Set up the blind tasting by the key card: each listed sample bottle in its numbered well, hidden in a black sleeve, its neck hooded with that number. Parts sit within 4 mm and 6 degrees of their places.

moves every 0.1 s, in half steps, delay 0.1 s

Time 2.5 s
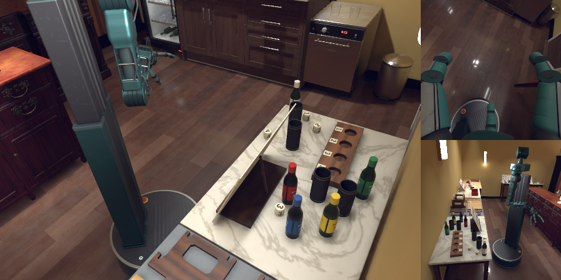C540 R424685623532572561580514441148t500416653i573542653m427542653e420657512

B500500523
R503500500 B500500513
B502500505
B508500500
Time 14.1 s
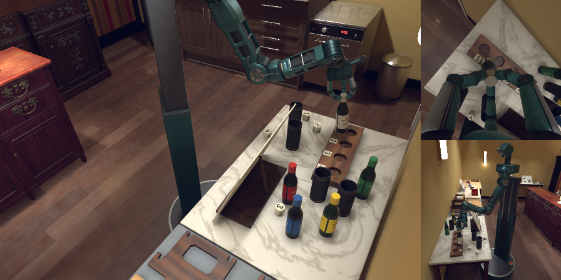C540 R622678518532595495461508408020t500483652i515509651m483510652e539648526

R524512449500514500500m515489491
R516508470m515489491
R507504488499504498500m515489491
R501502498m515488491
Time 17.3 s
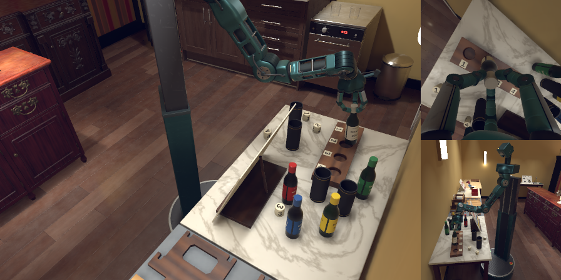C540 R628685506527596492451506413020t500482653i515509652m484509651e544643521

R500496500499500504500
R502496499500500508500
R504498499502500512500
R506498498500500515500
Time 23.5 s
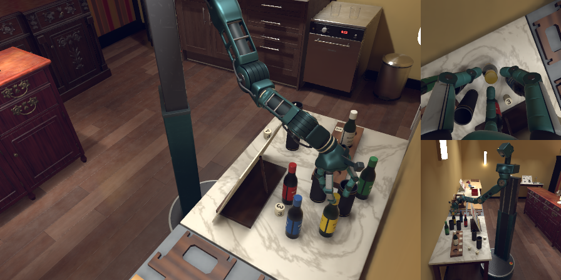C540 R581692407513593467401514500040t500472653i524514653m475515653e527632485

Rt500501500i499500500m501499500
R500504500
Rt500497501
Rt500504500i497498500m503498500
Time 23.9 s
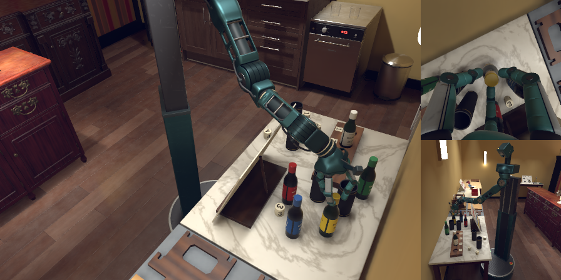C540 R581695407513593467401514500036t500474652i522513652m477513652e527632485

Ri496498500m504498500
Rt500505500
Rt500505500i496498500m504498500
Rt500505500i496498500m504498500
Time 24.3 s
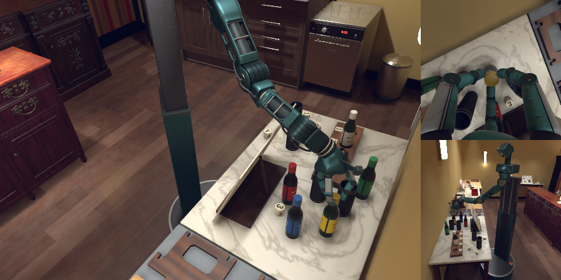C540 R581695407513593467401514500028t500478652i519511652m480511652e527632485

Rt500505500i496498500m504498500
Rt500499500i501500500m504498500
Rt500503499i496498498m503499499
Rt500508496i489494495m508495496
Rt500511495i486492493m511494494
hold
Ri488493494
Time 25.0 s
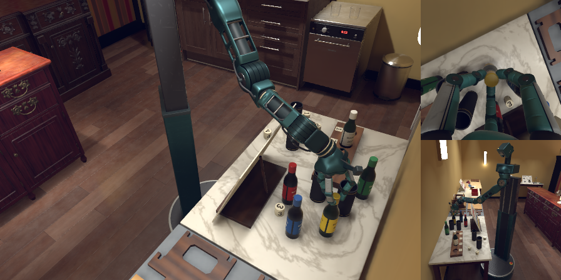C540 R581695407513593467401514500021t500482652i517510652m484509652e527632485

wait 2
R500484500
R500466500
R501442502498496501500t500510496i487492494
R498424507500490500500t500511495i486491493m512493494
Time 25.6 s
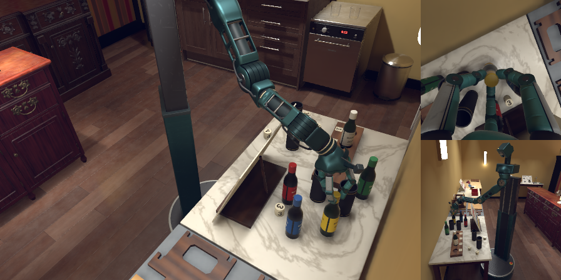C540 R581692407513593467401514500021t500482652i517510652m484509652e527632485

R498408515500486500500t500513494i484490491m514492492
R501400523502484499500i484490491
R505402538502484501500i484490491
R509408552502482501500i484490491
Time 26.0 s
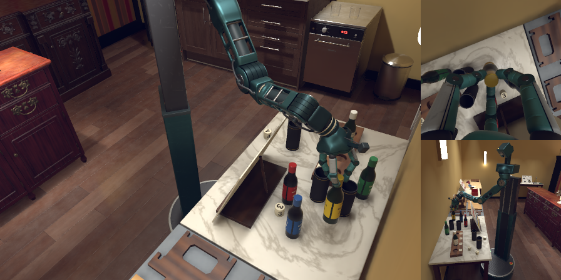C540 R581675410516593468401514491020t500482652i517510652m485509652e526633486

R520420567501482502500
R527434577502482501500
R539452589502482501500
R547470593502482499500
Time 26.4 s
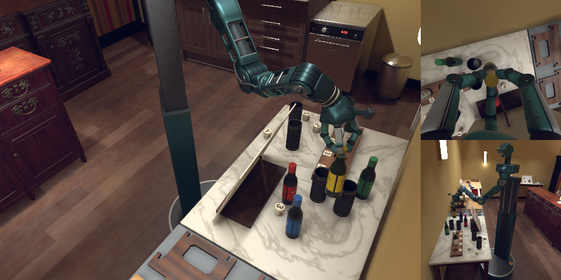C540 R584658423519594471403513479020t500482652i517510652m485509652e528635489

R553488593502480499500
R553502593502480501500
R548518590502482501500i484489491
R542536590502482501500i484489491
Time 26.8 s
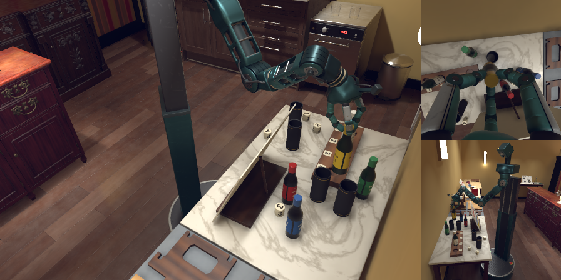C540 R595655442523594474407513466020t500482652i517510652m485509652e533638496

R532550586502482499500i484489491
R524560580500482500500i484489491
R518568568500482500500i484489491
R514572554502484499500i484489491
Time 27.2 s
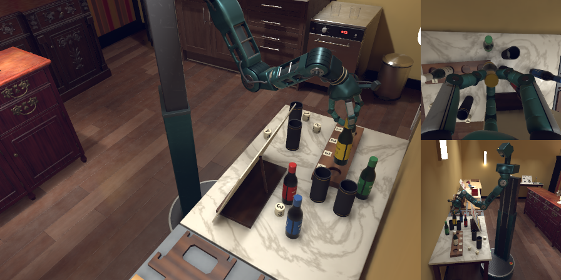C540 R602665460525594478412513455020t500482652i517510652m485509652e533644507

R508568535502486499500i484489491
R503556518500490500500i484489491
R502536508500494500500i484489491
R501516502i484489491
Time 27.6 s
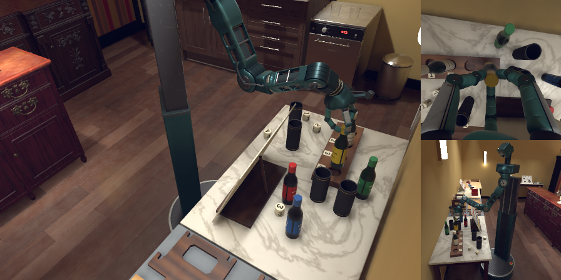C540 R605679468526595481417512446020t500482652i517510652m485509652e530648513

R498504501500498500500i484489491
Ri484489491
Ri485488491
Ri485488491
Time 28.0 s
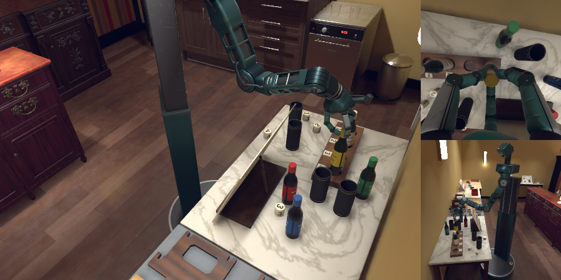C540 R605682468527595481418512445020t500482652i517510652m485509652e529648513

Ri485488491
R499506502i485488491
R499516502501500502500i485488491
R499524502i485488491
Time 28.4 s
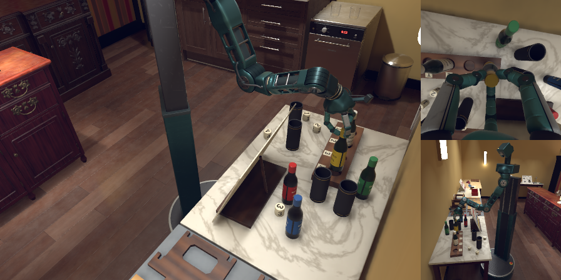C540 R605682468527595481418512445020t500482652i517510652m485509652e529648513

R501522502501500502500i485488491
R499524502i485488491
R498524501i485488491
R498522501i485488491
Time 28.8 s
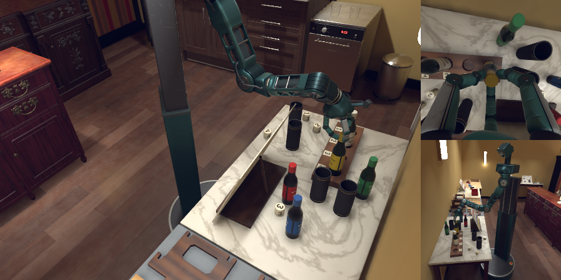C540 R605688468525595482417511445020t500482652i517510652m485509651e529649514

R500518500i485488491
R500510500i485488491
Ri485488491
Ri485488491
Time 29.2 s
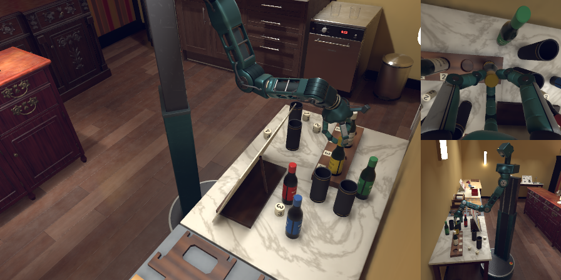C540 R605692468525595482417512445020t500482652i517510652m485509651e528649514

Ri485487491
R500500500t500510496i488490494m510494495
Rt500503498i496497498m503498498
Rt500499500i501500500m499500500
R498498501t500499500m499501500
R498494501t500498500i501501500m498501500
R500484500t500498500i502501500m498501500
R500472500t500494499i505503499m495503500
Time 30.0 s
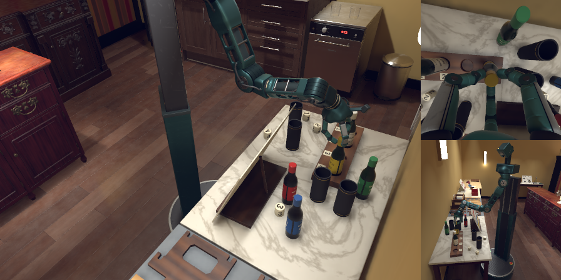C540 R604691468525595482417512445024t500480653i519511653m483510652e528649514

R494454495500504500500t500493500i506503500m494504501
R487444485500510500500
R471442465500516500500
R452448445501518502500m498501500
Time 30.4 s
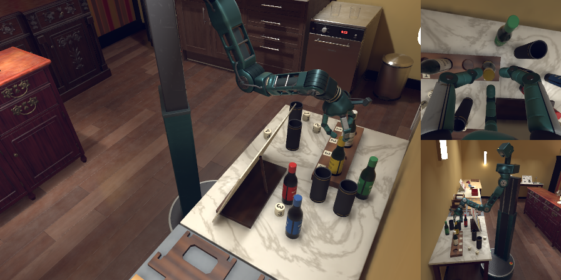C540 R603683467525595481416512447037t500473652i524514653m478513652e529648513

R438460431501518502500
R431470424498518501500t500499500m498501500
R431478423498516501500
R431484423496514501500t500498500i502501500m498501500
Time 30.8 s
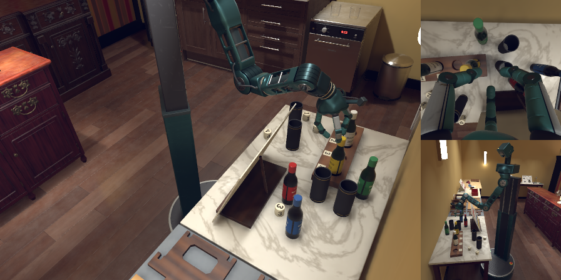C540 R591674454522595478410511459040t500472653i525514653m476514652e526647507

R434492426496514501500t500496500i504502500m496502500
R439498429496514501500t500498500i502501500m498501500
R440508426496514501500t500497500i503502500m497502500
R439520422496514501500
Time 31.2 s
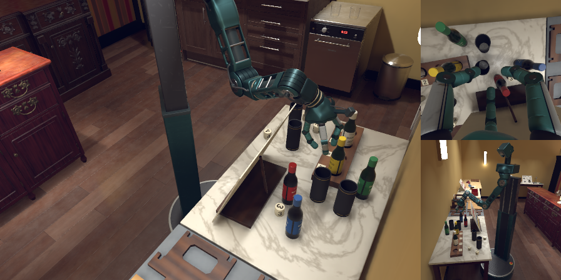C540 R577672438519595474406510468046t500469653i527516653m473516652e521645501

R437526421496514499500
R437530421496514499500
R439532422496514499500
R443532427496514501500
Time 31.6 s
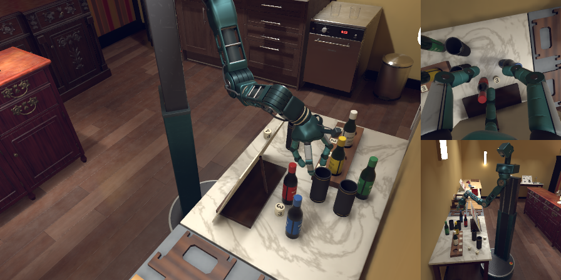C540 R564677421517594470403510478050t500467653i529517653m471517652e517643495

R453530441498512501500
R466526456498510501500
R480518475498508501500
R491512490
